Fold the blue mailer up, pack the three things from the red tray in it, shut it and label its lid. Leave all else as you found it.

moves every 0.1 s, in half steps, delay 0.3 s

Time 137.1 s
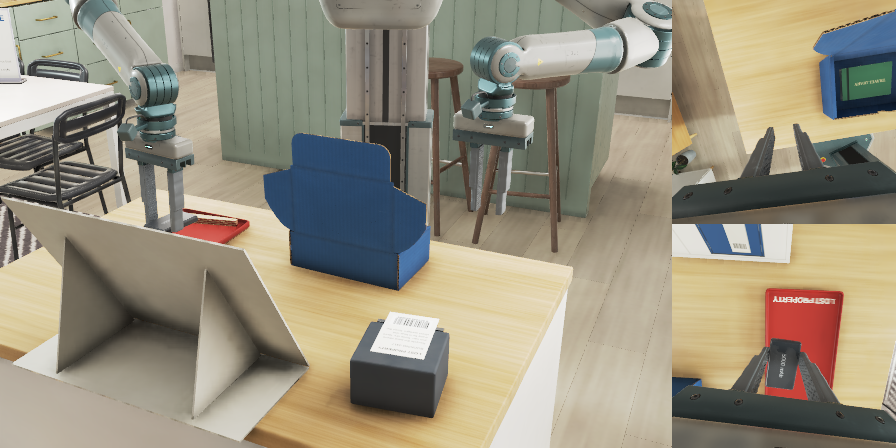C524 R417647591495600498410497544055e372540653 L563637573500600500412500548034e638566613

R620474578500406511500e539494445
R629478562500406511500e558496422
R637482540500406511500
R642486519501406513500
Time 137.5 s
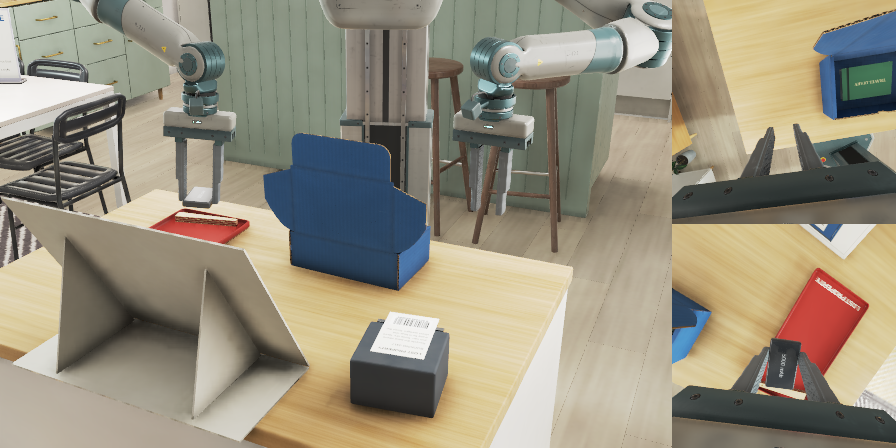C524 R430642605491599494400491500055e373538652 L563637573500600500412500548034e638566613

R642492497499406513500
R642496478498408511500e624498388
R638500464499420509500e628496398
R637504454498436507500e632496407
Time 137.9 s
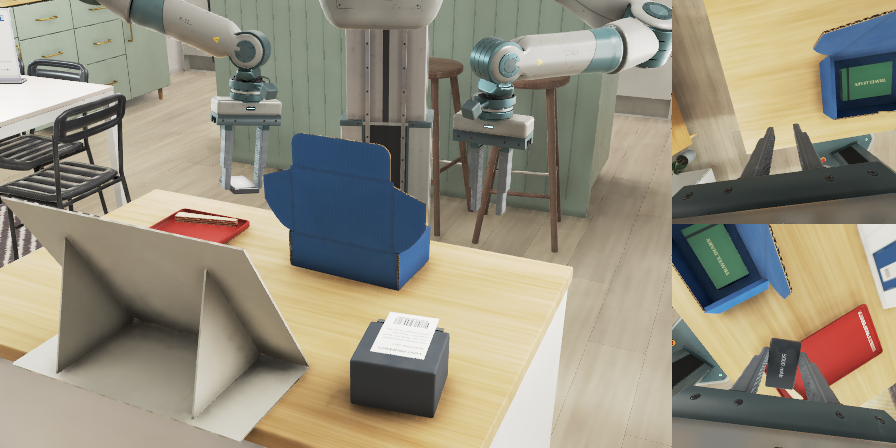C524 R453639612489599488417484446055e387538634 L563637573500600500412500548034e638566613

R633508449500460504500e632506420
R631510444e628514432
R629512440e622518443
R626514437
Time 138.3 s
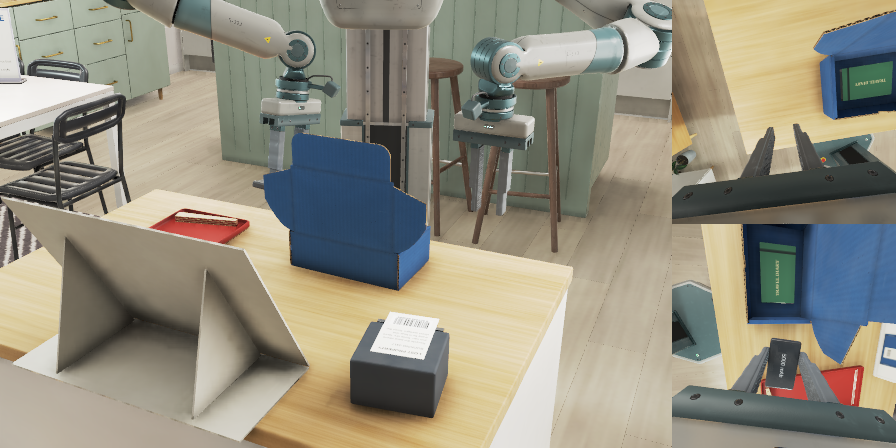C524 R475639606490598483448480417055e408537618 L563637573500600500412500548034e638566613

R618514440
R609514443
R591512452
R572510464
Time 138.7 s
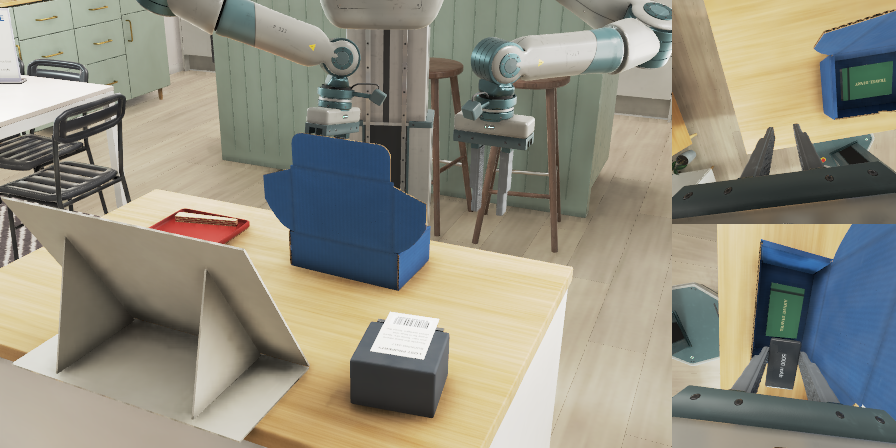C524 R495642597490598482453480414055e427541610 L563637573500600500412500548034e638566613

R545504477
hold
hold
hold
